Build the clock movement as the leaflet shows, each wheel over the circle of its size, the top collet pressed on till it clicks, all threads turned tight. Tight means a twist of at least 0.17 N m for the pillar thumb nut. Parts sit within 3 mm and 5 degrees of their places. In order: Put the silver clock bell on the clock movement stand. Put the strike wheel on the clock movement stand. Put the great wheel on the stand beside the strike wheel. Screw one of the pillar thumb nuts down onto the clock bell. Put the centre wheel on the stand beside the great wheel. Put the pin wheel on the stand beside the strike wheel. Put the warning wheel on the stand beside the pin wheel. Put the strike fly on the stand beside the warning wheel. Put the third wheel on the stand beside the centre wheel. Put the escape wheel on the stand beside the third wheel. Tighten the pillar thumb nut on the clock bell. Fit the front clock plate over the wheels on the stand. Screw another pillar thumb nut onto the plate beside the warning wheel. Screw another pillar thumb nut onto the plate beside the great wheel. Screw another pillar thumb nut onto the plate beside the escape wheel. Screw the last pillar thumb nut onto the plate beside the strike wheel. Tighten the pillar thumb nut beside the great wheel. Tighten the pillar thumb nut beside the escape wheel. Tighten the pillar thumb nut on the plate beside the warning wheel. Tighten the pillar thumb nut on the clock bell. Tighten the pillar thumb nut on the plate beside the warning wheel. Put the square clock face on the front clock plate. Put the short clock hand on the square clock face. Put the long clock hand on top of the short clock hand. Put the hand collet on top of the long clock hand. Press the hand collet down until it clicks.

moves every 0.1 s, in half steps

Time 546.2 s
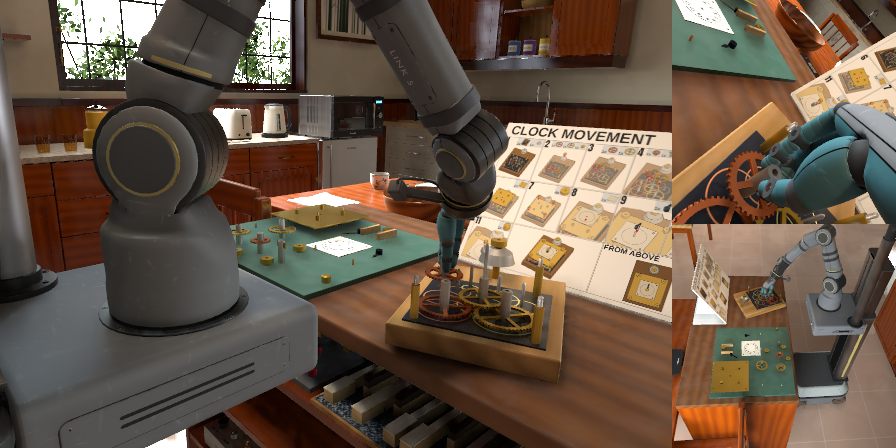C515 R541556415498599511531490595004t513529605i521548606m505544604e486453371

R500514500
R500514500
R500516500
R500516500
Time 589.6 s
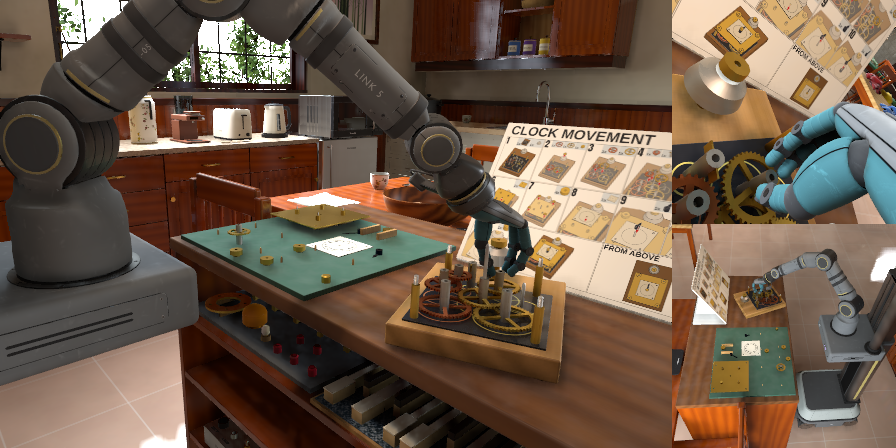C515 R560556415508600502597492521015t513526604i520553606m505553605e467468396

R466416542500488502500
R437432574500478502500
R416460599500470502500
R399488615500464502500
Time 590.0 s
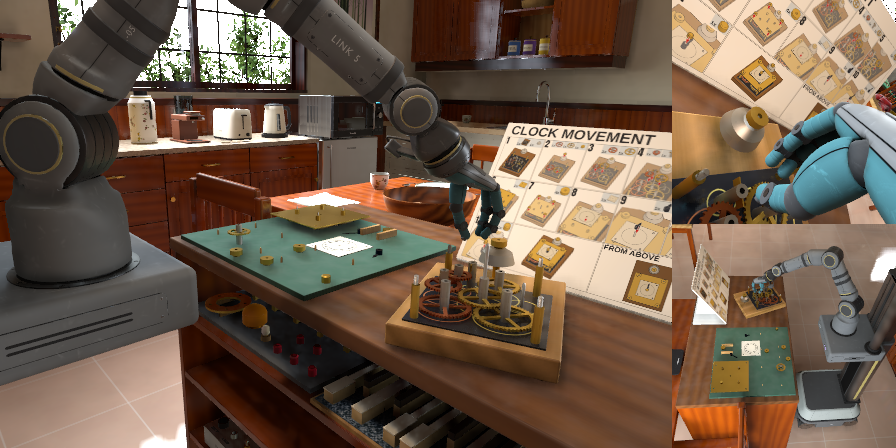C515 R550546426507600502594492532015t513526604i520553605m505553605e459461398

R392502620500462502500
R386508620500462502500
R385510617500462502500
R381510615500462502500
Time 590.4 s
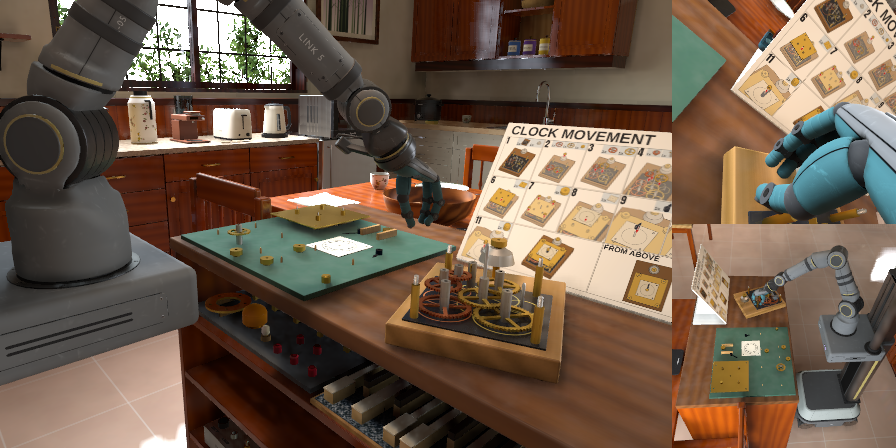C515 R532548445506600503586493551015t513526604i520553605m505553605e452457400

R379510612500462502500
R376510610500462502500
R374510606500462502500
R371510601500462502500
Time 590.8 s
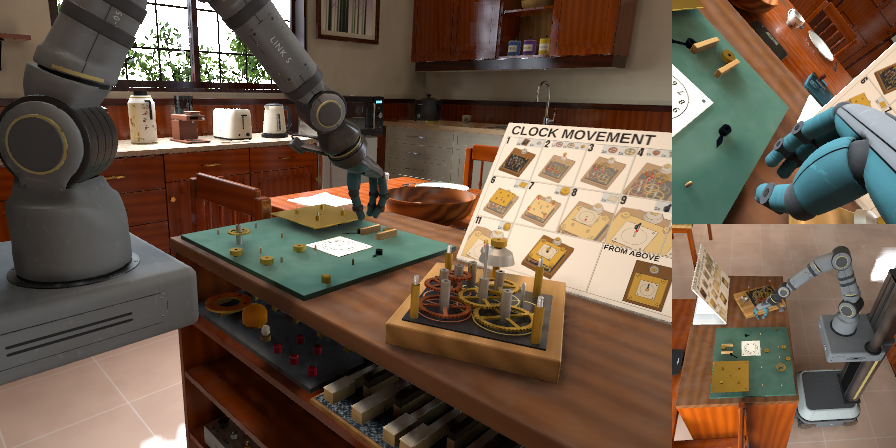C515 R513549463505600504573494568015t513526604i520553605m505553605e447454402

R367510597500462502500
R364510592498464502500
R361510588498464502500
R355510581500466502500
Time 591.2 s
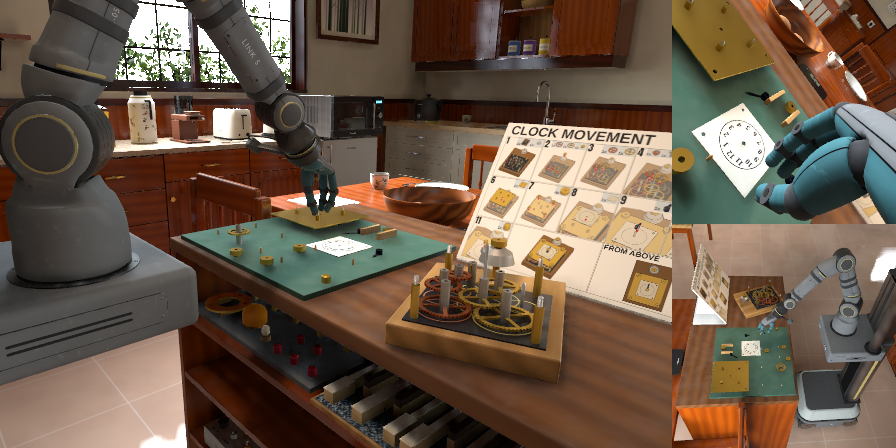C515 R491551477504600504559495581015t513526604i520553605m505553605e442452407

R354510577500466502500
R352508574500466502500
R355508573500466502500
R359508569500468502500
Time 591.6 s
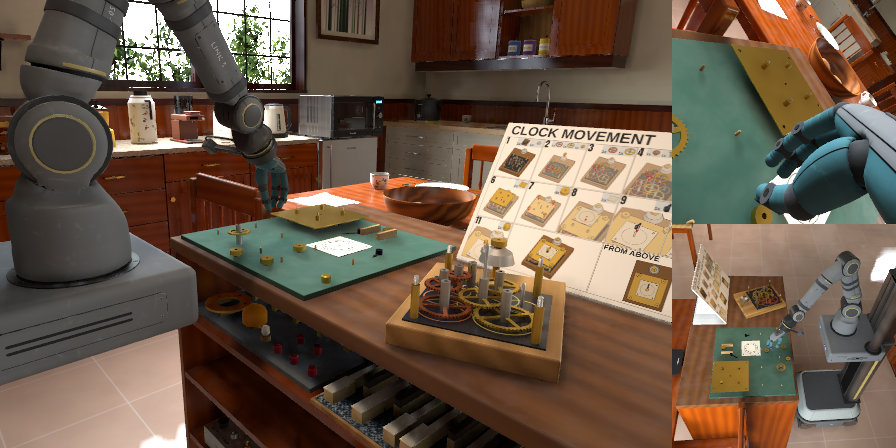C515 R468552489502600504543495590015t513526604i520553605m505553605e435451412

R372510563500470502500
R402522549500478502500
R435530531500486500500
R468526516
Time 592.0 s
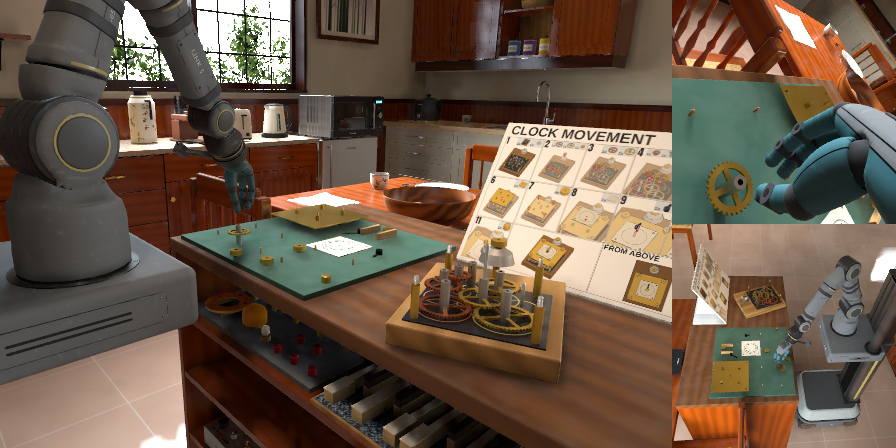C515 R452556496501600504532496595015t513526604i520553605m505553605e431452418

R487516506500496500500
hold
hold
hold
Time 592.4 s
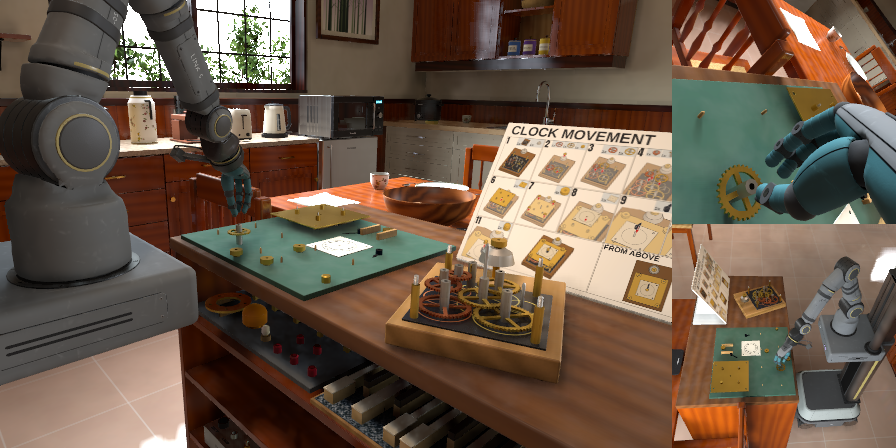C515 R451557497501600504531496595015t513526604i520553605m505553605e431452420

hold
hold
hold
R504498499
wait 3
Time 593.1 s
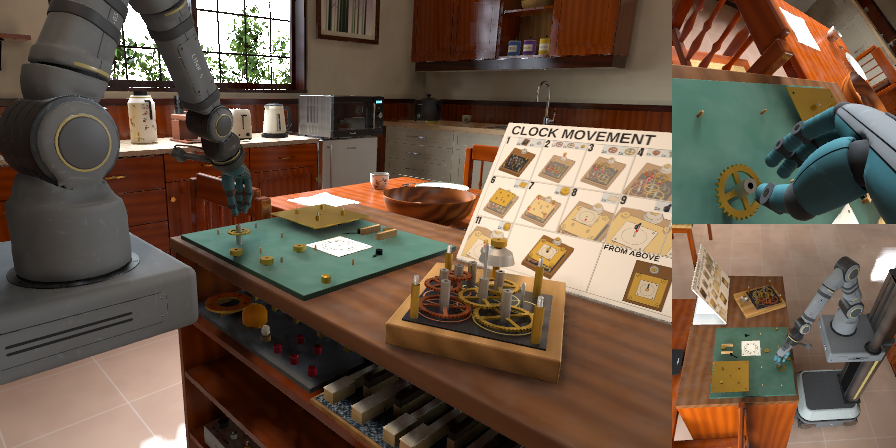C515 R452557497501600504531496595015t513526604i520553605m505553605e432452419

R502502498t500499500
R502512500t500496500i500504500m500503500
R502524500
R502532502m500503500
R502536502
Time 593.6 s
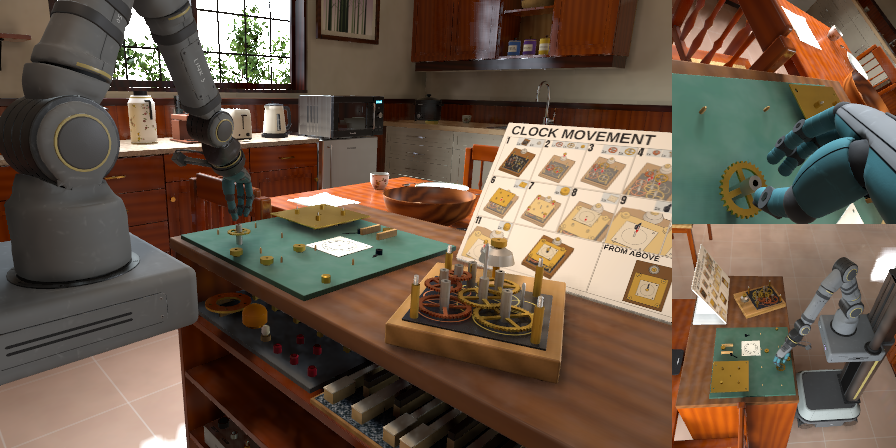C515 R452560497501600504531496595021t513523604i520556605m505556605e433453421

R502534502
R500530500
R500520500
hold
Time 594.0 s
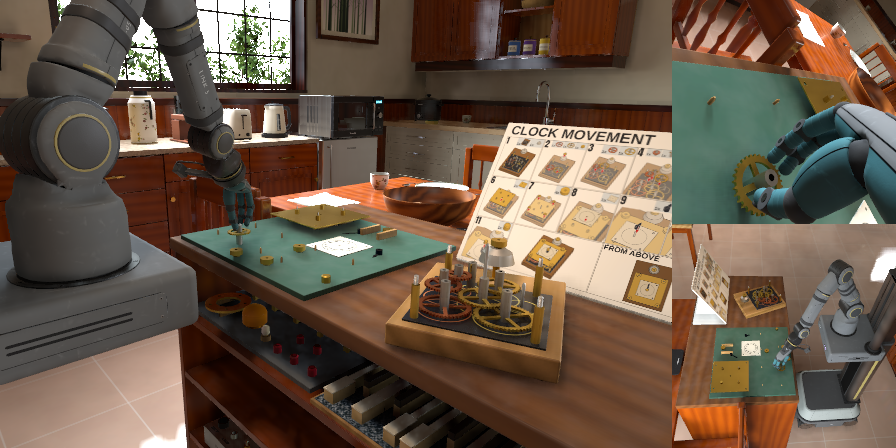C515 R452565497501600504531496595022t513522604i520557606m505557605e436456425

hold
hold
R502500498
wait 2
Rt500505500i500494500m500495500
hold
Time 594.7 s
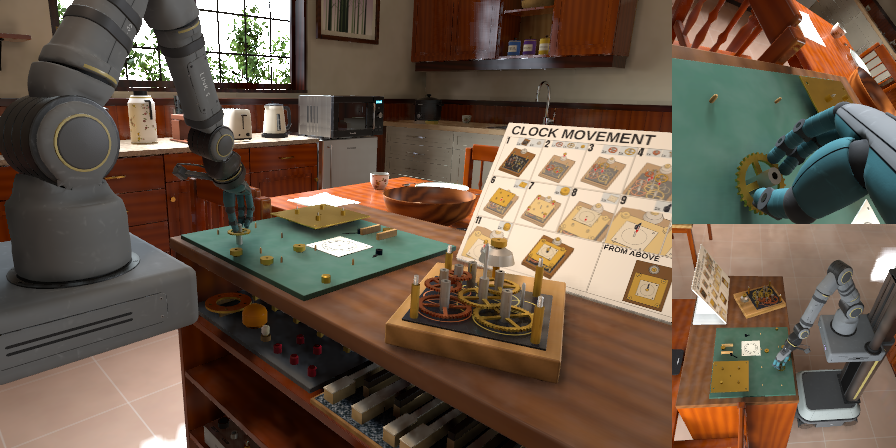C515 R452565497501600504531496595021t513523604i520556606m505556605e436456425

Rt500505500i500494500m500495500
Rt500505500i500494500m500495500
Rt500504500i500494500m500495500
Rt500504500i500494500m500495500
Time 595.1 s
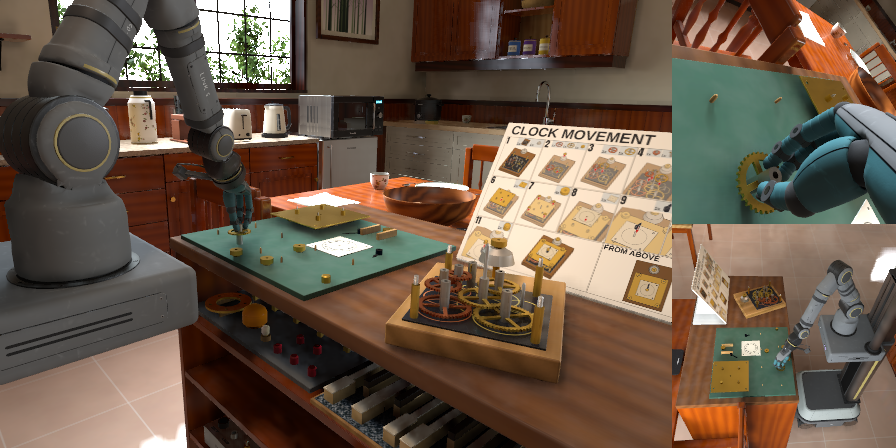C515 R452565497501600504531496595009t513528605i520549606m505549605e436456425

Rt500499500i500499499m500495500
Rm500495500
Rt501505499i499496499m500499499
Rt501511497i499494499m500499498
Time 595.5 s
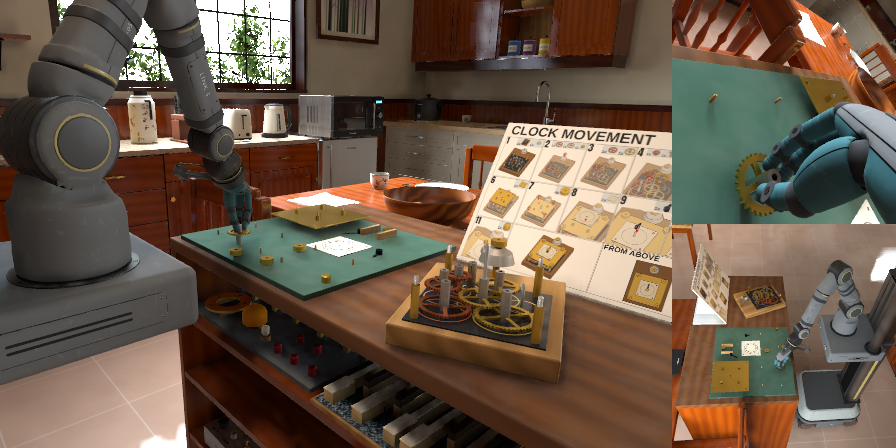C515 R452565497501600504531496595007t513527605i520548605m505545606e436456425

Rt501510498
hold
Rt501507498
Rm500497499
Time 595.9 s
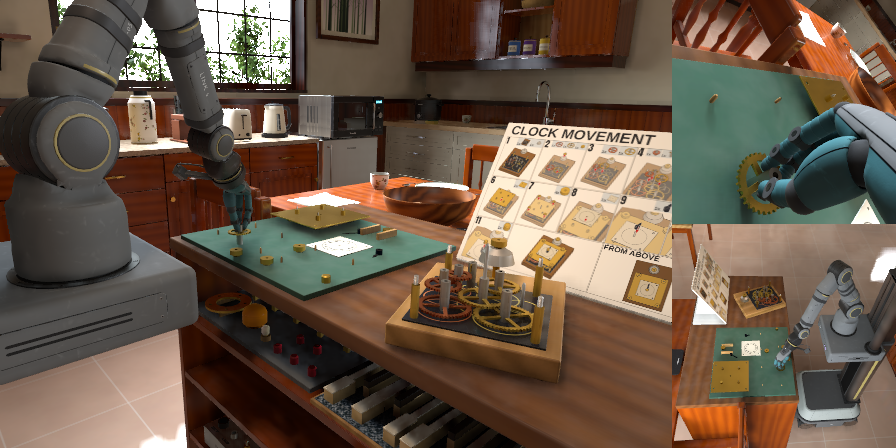C515 R452565497501600504531496595005t512529605i520547606m505547605e436456425

hold
hold
R502480500t501508498
R504456499500502500500
